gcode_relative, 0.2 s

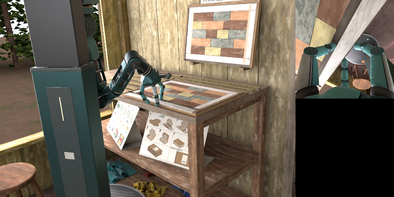R 142 -303 23, 15 -9 -98, -84 52 -17, 56, tips 0 -36 153, 31 18 152, -31 18 152. Base. Camera -1157 -704 452, 91 31 -29, 30 -95 -8

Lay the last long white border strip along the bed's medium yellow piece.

G91 G1 X0.2 Y0.7 Z7.5 A-1.2 B-1.8 C0.0 S56.3
